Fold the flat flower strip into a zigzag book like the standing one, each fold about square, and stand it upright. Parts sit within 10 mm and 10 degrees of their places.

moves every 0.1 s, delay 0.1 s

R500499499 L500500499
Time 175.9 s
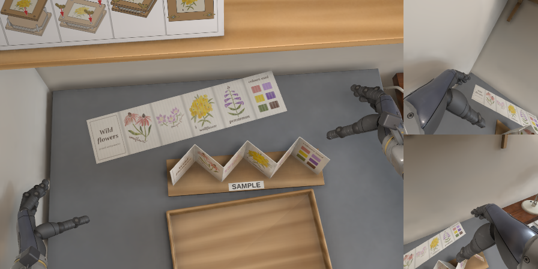C569 R572725348438571533553506585096t515488623i521606624m504606625r487607622l472604602e622751276 L429750308555552566578497438096t515512623i521394624m504394625r487393622l472396602e465778224

L500499500
L502498504501502500500
L506497510501505501500
L510495517501507502500
L515493524502510503500
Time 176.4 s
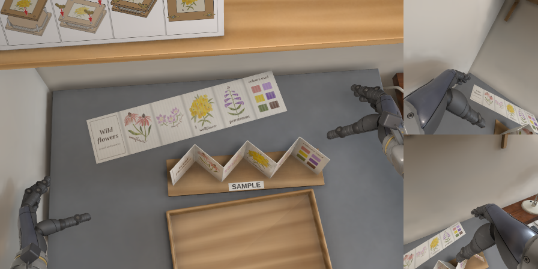C569 R572725348438571533553506585096t515488623i521606624m504606625r487607622l472604602e622751276 L430749310557552564576498435096t515512623i521394624m504394625r487393622l472396602e464778225

L520491531502513505500
L526490535502515506500e476494520
L532490538501517507500e474491522
L538490540501518508500e474488527
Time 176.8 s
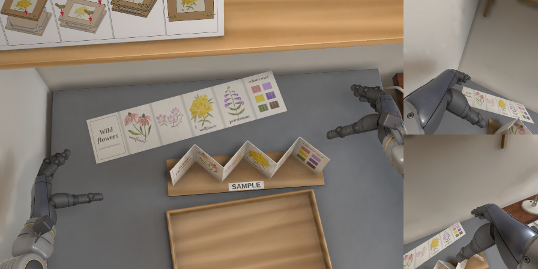C569 R572725348438571533553506585096t515488623i521606624m504606625r487607622l472604602e622751276 L439746323564555553562504422096t515512623i521394624m504394625r487393622l472396602e456776232

L544489540501519509500e475484531
L548491539500520511500e475481534
L551493537500520514500e477476537
L552496534499519515500e480473538
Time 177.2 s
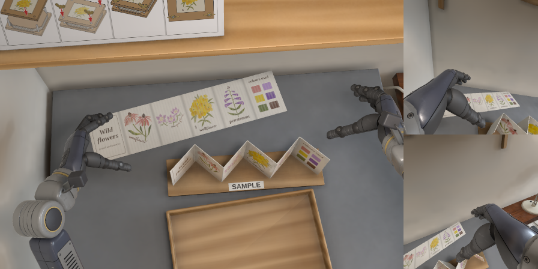C569 R572725348438571533553506585096t515488623i521606624m504606625r487607622l472604602e622751276 L461742342568566531531512406096t515512623i521394624m504394625r487393622l472396602e442767250

L551498531499518516500e483469539
L548500527500516517500e486466538
L542501524500514518500e490464536
L536502522500512519500e494462535
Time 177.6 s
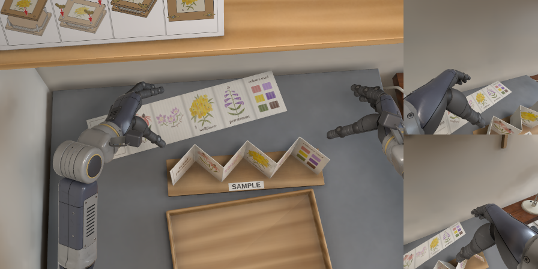C569 R572725348438571533553506585096t515488623i521606624m504606625r487607622l472604602e622751276 L480742354557581514505514401096t515512623i521394624m504394625r487393622l472396602e436756263

L529501521501510519500e497461532
L522500519502508518500e500462528
L516498517502506516500e502464524
L511497516502505515500e504467520
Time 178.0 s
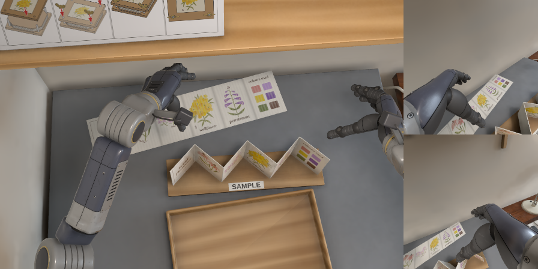C569 R572725348438571533553506585096t515488623i521606624m504606625r487607622l472604602e622751276 L492744364534594507485513402096t515512623i521394624m504394625r487393622l472396602e435739277

R499499498 L507495515503503513500e505471516
L504493512503502511500e504474512
L501494509503501509500e503479509
L500495507502501506500e503486506
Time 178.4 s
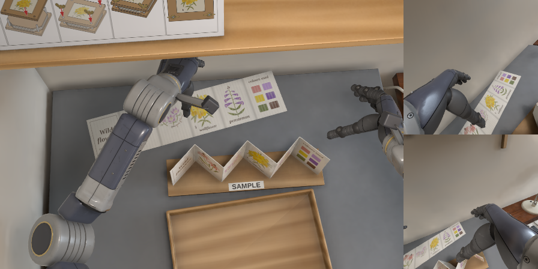C569 R572725348438571533553506585096t515488623i521606624m504606625r487607622l472604602e622751276 L496742371514599508477512403096t515512623i521394624m504394625r487393622l472396602e437725285

L500496504501500503500e503491504
L499497501501500501500
hold
hold
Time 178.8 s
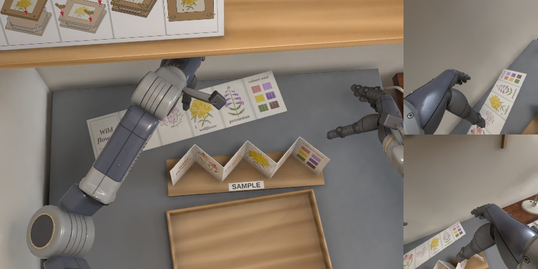C569 R572725348438571533553506585096t515488623i521606624m504606625r487607622l472604602e622751276 L495741374508599510475512404096t515512623i521394624m504394625r487393622l472396602e437721286

hold
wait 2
L499499497
hold
hold
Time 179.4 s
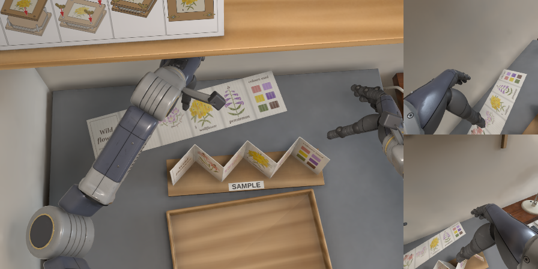C569 R572725348438571533553506585096t515488623i521606624m504606625r487607622l472604602e622751276 L495741373508599511475512404096t515512623i521394624m504394625r487393622l472396602e437721286

L499499498
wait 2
B498494496
B494481488
B490469480
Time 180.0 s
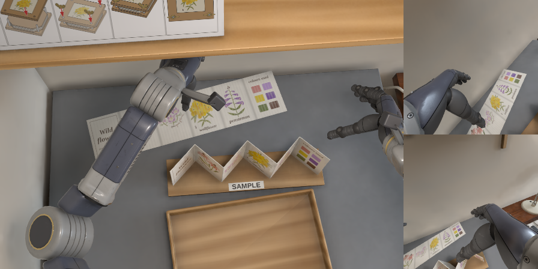C569 R574725347439571534553506584096t515488623i521606624m504606625r487607622l472604602e626751274 L497741373509599510475512404096t515512623i521394624m504394625r487393622l472396602e441721287

B488464477
B490468480
B494481489
hold
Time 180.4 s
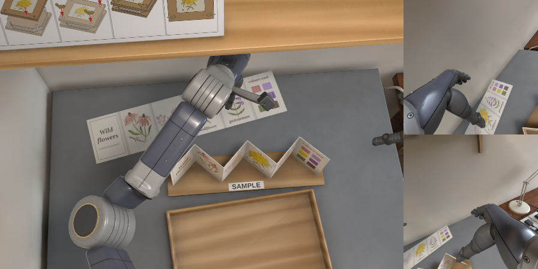C569 R598725344440571537558507581096t515488623i521606624m504606625r487607622l472604602e641751268 L523740374508599510469512406096t515512623i521394624m504394625r487393622l472396602e457721291

hold
hold
hold
hold
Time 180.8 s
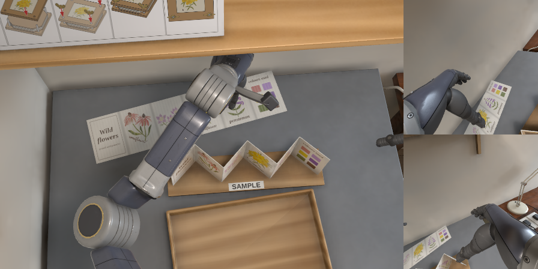C569 R596724343441572537558506581096t515488623i521606624m504606625r487607622l472604602e642751269 L520741374510599510469512406096t515512623i521394624m504394625r487393622l472396602e458721291

hold
hold
hold
hold
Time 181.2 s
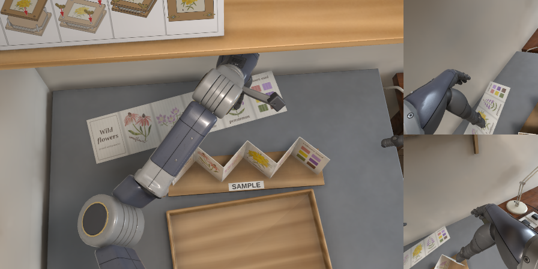C569 R599725343440571538559507581096t515488623i521606624m504606625r487607622l472604602e643751268 L524741374509599510468512406096t515512623i521394624m504394625r487393622l472396602e459721291

hold
R501502498 L501502498
R501509498e499510500 L501508498e501509501
R500517499e500518501 L500517498e501518501
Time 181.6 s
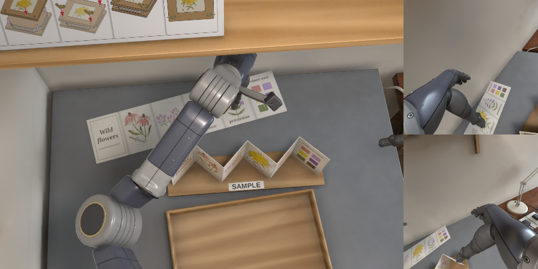C569 R598726343441571538559506581096t515488623i521606624m504606625r487607622l472604602e642753267 L523742374509599510469512406096t515512623i521394624m504394625r487393622l472396602e459723291

R499523499e499523500 L499523499e501523500
R498524499e497525498 L499525500e501523500
R499522499e498522499 L499522499e501521500
R500519499e500519501 L499519498e500520500
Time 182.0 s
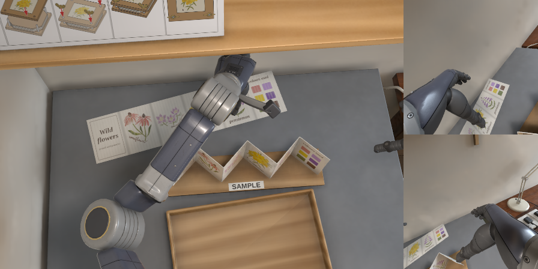C569 R598736343440571538559506581096t515488623i521606624m504606625r487607622l472604602e641764266 L523752374509599510469512406096t515512623i521394624m504394625r487393622l472396602e459733291

R500513498e503514505 L499513498e501517501
R499505498e504507506 Le501509502
hold
hold
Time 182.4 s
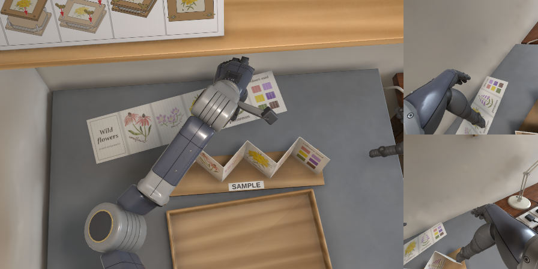C569 R598741343441571537559506581096t515488623i521606624m504606625r487607622l472604602e642768268 L523757374509599510469512406096t515512623i521394624m504394625r487393622l472396602e459738291

hold
hold
R495502503499500499500t500504501i500496501m500496500r500496500l500497502 L499502500t500496501i500504501m500504500r500504500l500503502
R490505509497501496500t500512501i500488501m500488500r500488500l500491505 L499505502t500489501i500512501m500512500r500512500l500509505
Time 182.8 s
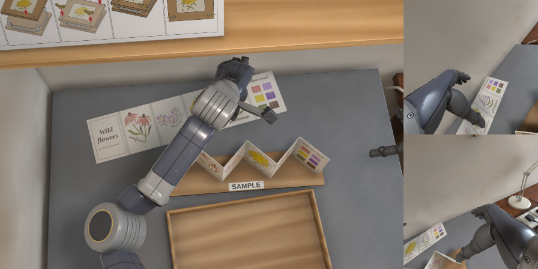C569 R598741343441571537559506581096t515488623i521605624m504606625r487607622l472604602e642767269 L523757374509599510469512406096t515512623i521395624m504394625r487393622l472396602e459737291

R481509518494502493500i500487501m500488500r500488500 L498509505t500489501i500513501m500512500r500512500
R474513525491502490500t500512500i500489500m500488500r500488500l501491504 L496513507t500487500i500511500m500512500r500512500l501509504
R468516531490502488500t500512500i500489500m500488500r500488500l501490503e491471546 L496515509t500489500i500511500m500512500r500512500l501510503
R466518533489503488500t500513500i500489500m500488500r500488500l500490502e484470548 L496516510t500488500i500511500m500512500r500512500l500510502
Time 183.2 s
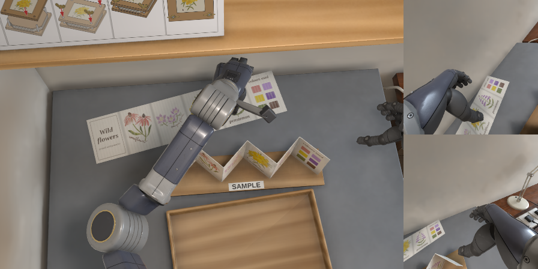C569 R591746351448580532561508579076t515501624i521591626m504593625r488593622l472595607e642761279 L523761376509599510469512406077t515499624i521409626m504407625r488407622l472405607e460739291

R467520532488504489500t500513500i500489500m500488500r500488500l500488501e476474546 L496517511t500487500i500511500m500512500r500512500l500512501
R468521530488506491500t500511500i500489500m500488500r500488500l500488500e469477542 L496518511t500489500i500511500m500512500r500512500l500512500
R472522526487508494500t500510500i500489500m500489500r500489500l500489500e467483535 L496518511t500490500i500511500m500511500r500511500l500511500
R476522522487510497500t500507500i500494500m500495500r500495500l500496500e465488529 L496518511t500492500i500506500m500505500r500505500l500504500
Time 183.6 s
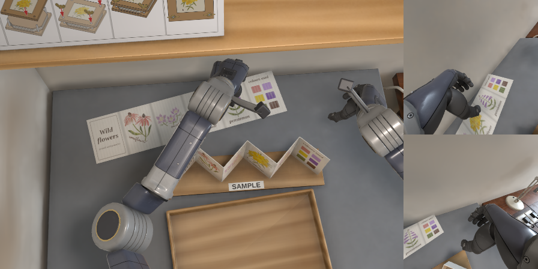C569 R578755365464591518567512573045t515517624i521577626m504577625r488577622l473579609e632749299 L521768382509599510468512406046t515484624i521423626m504423625r488422622l473421609e462741291

R480522518488512500500t500502500i500496500m500496500r500497500l500497500e469492522 L497517510t500498500i500504500m500504500r500503500l500503500
R484521514489513502500t500499500m500499500 L497516509t500501500m500501500
R486521512489513503500t500504499i500496499m500497499 L497516508t500496499i500504499m500503499
R486520512488512504500t500502500i500500499m500499500 L498517507t500498500i500500499m500501500
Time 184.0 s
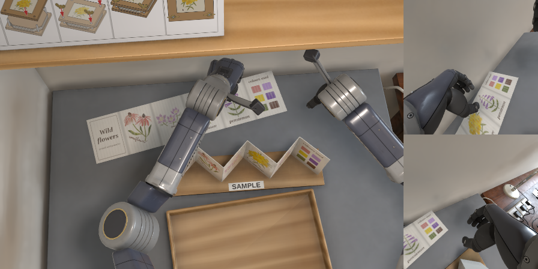C569 R569765373467594506579524557033t515522624i521570626m504571625r488571622l472573609e618745309 L520777387509599510469512406034t515479625i521430626m504430625r488429622l472427609e465743292

R486521512488512504500i500501500 L498518506i500499500
R487522512489513503500 L498518505
R487525511490512502500 L499518503
R488528509491511502500 L499520501
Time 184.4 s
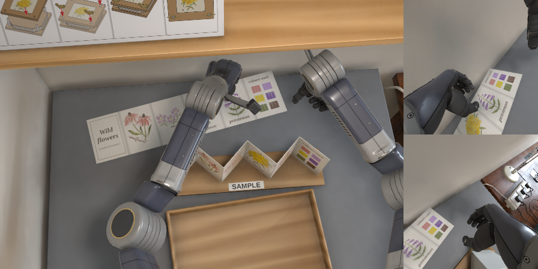C569 R563775379462592495586537535031t515524624i521570625m504570625r488571622l472573609e606744314 L519785390509599510468512406032t515477624i521430625m504430625r488429622l472427609e469745292

R492531506494507502500 L499518499
R497531503497503501500 L500515498
R500524500 L500510498
R500516499500501500500 L500506498
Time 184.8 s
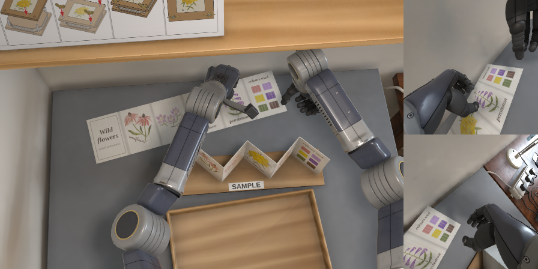C569 R559790382459591490588542521031t515524624i521570625m504570625r488571622l472573609e597746315 L519794391509599510469512406032t515477624i521430625m504430625r488429622l472427609e470749291

R500508498e499499500
hold
hold
hold
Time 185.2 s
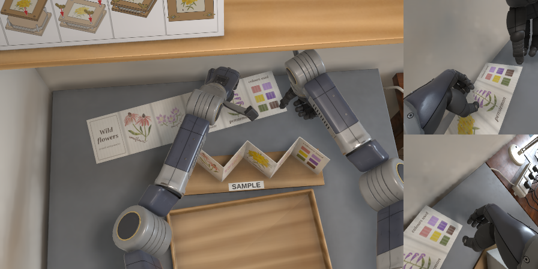C569 R559793382459591490588542521031t515524624i521570625m504570625r488571622l472573609e597746315 L519795391509599510469512406032t515477624i521430625m504430625r488429622l472427609e471749291

hold
hold
R500498498 L500499499
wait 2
R500499498
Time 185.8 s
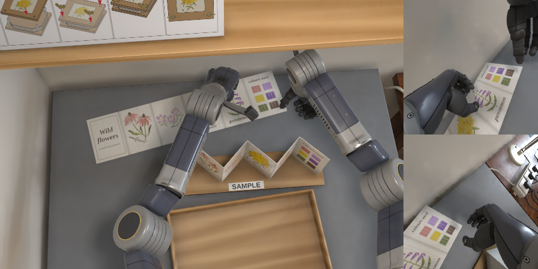C569 R559793382459591490588542521031t515524624i521570625m504570625r488571622l472573609e597746315 L519795391509599510469512406032t515477624i521430625m504430625r488429622l472427609e471749291

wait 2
L501502498
L502508499
L502511499
L502511499
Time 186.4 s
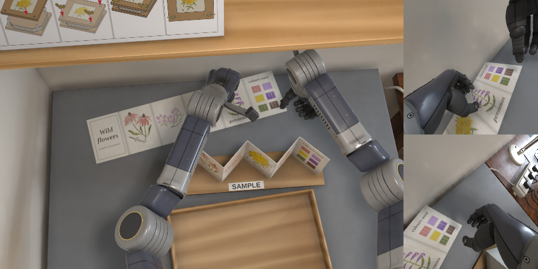C569 R559793382459591490588542521031t515524624i521570625m504570625r488571622l472573609e597746315 L519797391509599510469512406032t515477624i521430625m504430625r488429622l472427609e472749291

L502510499
L501506499
hold
hold
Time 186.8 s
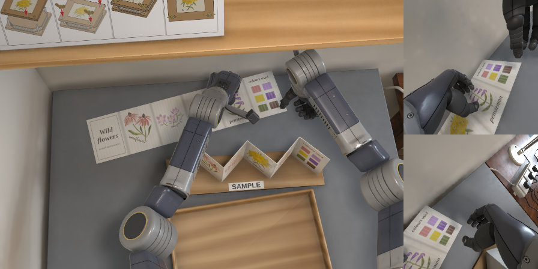C569 R559793382459591490588542521031t515524624i521570625m504570625r488571622l472573609e597746315 L520801391509599510469512406032t515477624i521430625m504430625r488429622l472427609e474751291

L499500498
L499501499
L498502496
L497501490
L494502483
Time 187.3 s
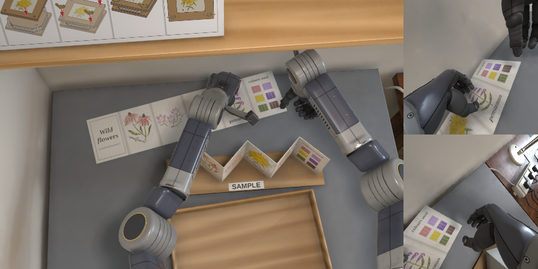C569 R559793382459591490588542521031t515524624i521570625m504570625r488571622l472573609e597746315 L520802390509599510469512406032t515476624i521430625m504430625r488429622l472427609e472752289

L492502478500501501500
L491503478
L492504481500500500500
L495505487
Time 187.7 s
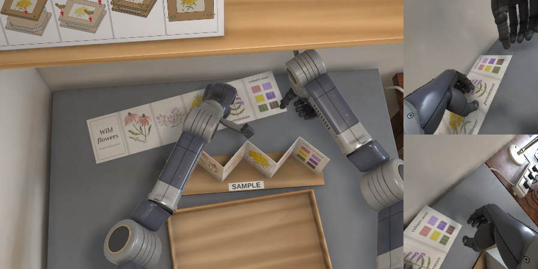C569 R559793382459591490588542521031t515524624i521570625m504570625r488571622l472573609e597746315 L517802382509599511468513406028t516473624i521430625m504430625r488429622l472427609e465757285

L498504493t499505501
Lt498508501
Lt498509501
Lt498510502
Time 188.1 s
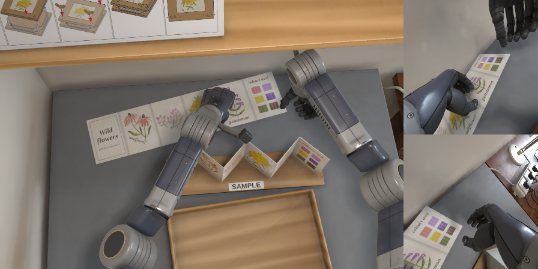C569 R559793382459591490588542521031t515524624i521570625m504570625r488571622l472573609e597746315 L516802380509599511468513406026t515471623i521430625m504430625r488429622l472427609e463759283

Lt499519501i500492500m500492500r500493500l500492500
L498502498t499531500i500484500m500483500r500487500l500484500
L498501498t499542497i500477500m500481501r500478500l500481498
L499499498t500543494i500475500m500477501r500474500l500482495
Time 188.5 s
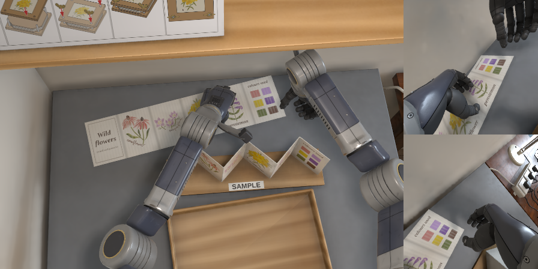C569 R559793382459591490588542521031t515524624i521570625m504570625r488571622l472573609e597746315 L516801381509599510468513406065t515494625i521414626m504415626r488415622l472412609e463758283

L499498498499501501500t501539488i500483499m500478499l500485494
L498493499500503501500t501515494i500490498r500490499l500489495
L497492499500504501500t500494503m500493499r500494499
L496496499499505501500t500485507r500496500
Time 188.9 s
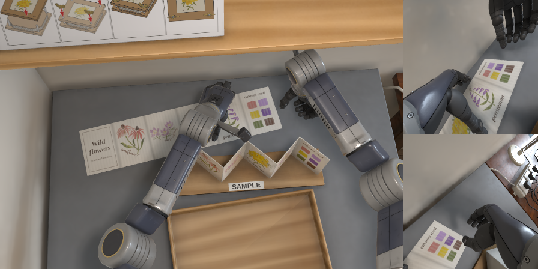C569 R559793382459591490588542521031t515524624i521570625m504570625r488571622l472573609e597746315 L515800380508599509465511407096t515528616i521398625m504394625r487396622l472397603e462758284

L495500500498507502500t500487506
L495500500499507502500
L495499500499507502500
L495500500498507502500
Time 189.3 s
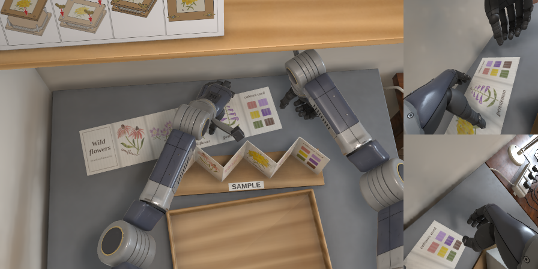C569 R559793382459591490588542521031t515524624i521570625m504570625r488571622l472573609e597746315 L513800381506600507456509411096t515513623i521395625m504393625r487393622l472396602e462756285

L495500500498506502500
L495500499499506502500
L495499499499507502500
L495500500499507501500
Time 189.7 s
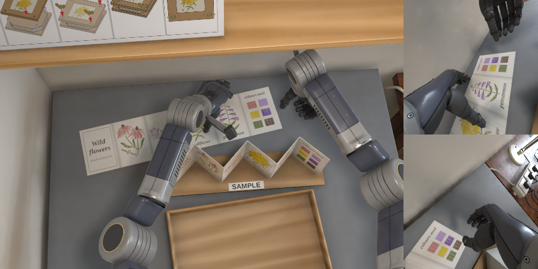C569 R559793382459591490588542521031t515524624i521570625m504570625r488571622l472573609e597746315 L511800381503600503447505415096t515512623i521395625m504393625r487393622l472396602e463754286

L495500500499506501500
L496500499499506502500
L497500499499505502500
L498503499499503501500
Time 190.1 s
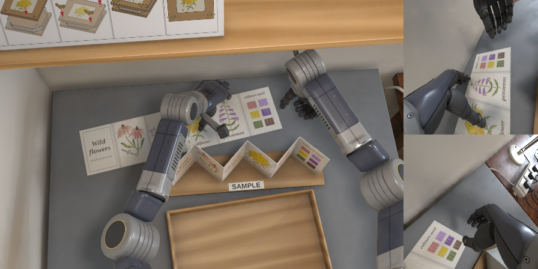C569 R559793382459591490588542521031t515524624i521570625m504570625r488571622l472573609e597746315 L509801381501600501438502421096t515512623i521395625m504393625r487393622l472396602e465751288

L498505498
L499504498
hold
hold
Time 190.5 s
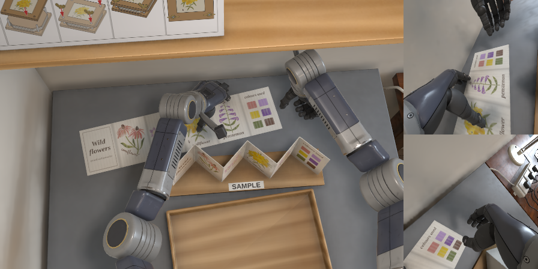C569 R559793382459591490588542521031t515524624i521570625m504570625r488571622l472573609e597746315 L508803381501600501438501422096t515512623i521395625m504393625r487393622l472396602e466752288

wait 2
L501499499501500500500
L501500499
L500501499
L500502499
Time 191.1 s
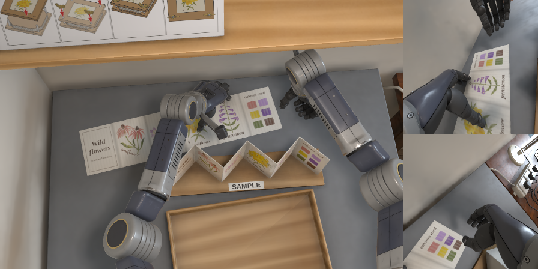C569 R559793382459591490588542521031t515524624i521570625m504570625r488571622l472573609e597746315 L509803381501600501438501422096t515512623i521395625m504393625r487393622l472396602e466752288

L500502499
L500502498
L500503498
hold
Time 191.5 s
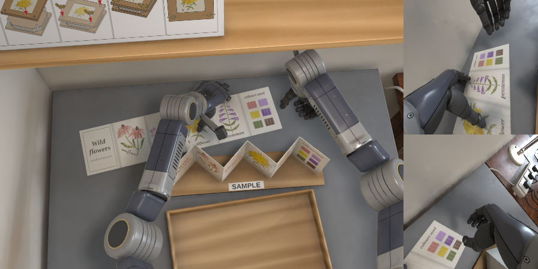C569 R559793382459591490588542521031t515524624i521570625m504570625r488571622l472573609e597746315 L509803381501600502438502422096t515513623i521395625m504394625r487393622l472396602e466752288

hold
R498501500 L500499498
R495502500500499500500 L499495497
R490504501 L497491490500501500500
R486506501501499500500 L494490481500502499500
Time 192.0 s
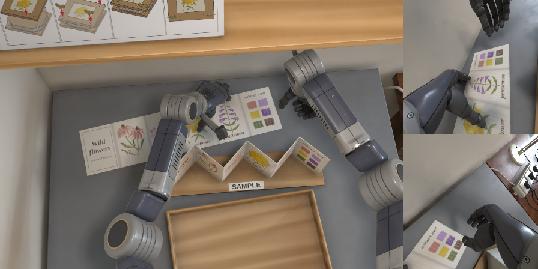C569 R558794382459591490588542521031t515524624i521570625m504570625r488571622l472573609e596746315 L509803381501600501438501422096t515513623i521395625m504393625r487393622l472396602e466752288

R486509500501499500500 L492494475500502499500
R489511498 L492499475500502500500
R493509498 L495504483
R497506499 L498506492499501500500
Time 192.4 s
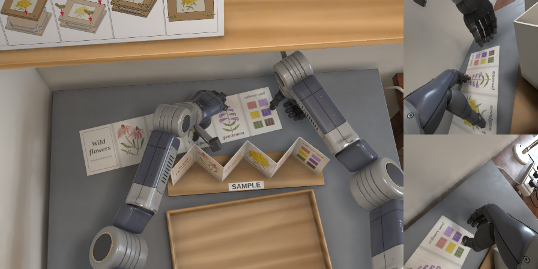C569 R552798383459591490588542523031t515524624i521570625m504570625r488571622l472573609e592746315 L506801372501600502436502424096t515512623i521395625m504393625r487393622l472396602e457757281

R499503499 L501504497
L501501499
hold
hold
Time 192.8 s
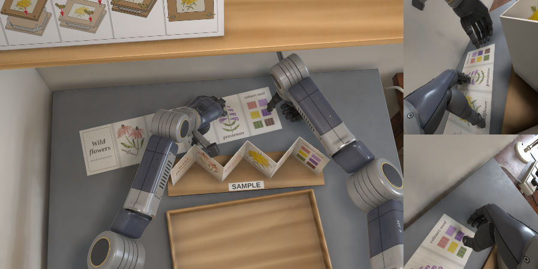C569 R551800383459591490588542523031t515524624i521570625m504570625r488571622l472573609e591747315 L505803370501600501435501424096t515512623i521395625m504393625r487393622l472396602e457759280

hold
R500501498
R500502498 L500499499501500500500
R499503498500499500500 L500500499
R498503498 L500502499
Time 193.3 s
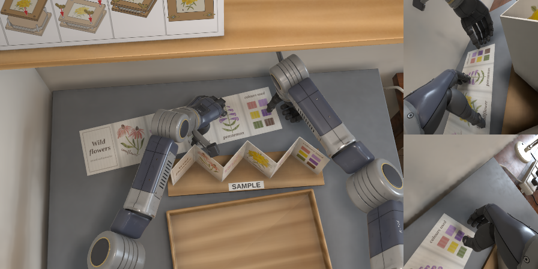C569 R551800383459591490588542523031t515524624i521570625m504570625r488571622l472573609e590747315 L505803371501600502435502424096t515512623i521395625m504393625r487393622l472396602e457759280

R498504498 L500503499
R499504498 L500502499
R498504498
R498504498 L500503499
